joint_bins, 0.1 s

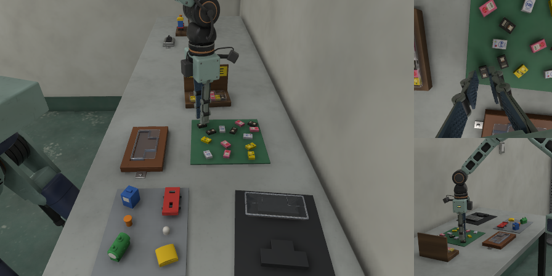R joints -34 45 8 93 -8 43 5, 445 348 845, 0 1 -100, 65 -76 -1, 21. Torso joints 350. Camera 661 -300 1272, -24 76 -60, 95 30 0

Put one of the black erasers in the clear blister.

128 129 128 128 128 127 128 39 128
